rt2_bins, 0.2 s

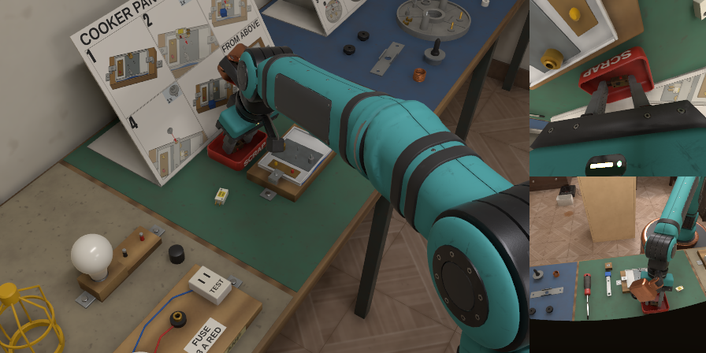R 579 -663 20, 32 -23 -92, 57 82 0, 37. Camera 335 143 788, 16 -68 -72, -97 -23 0

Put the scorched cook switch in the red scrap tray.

0 128 128 128 128 128 128 146
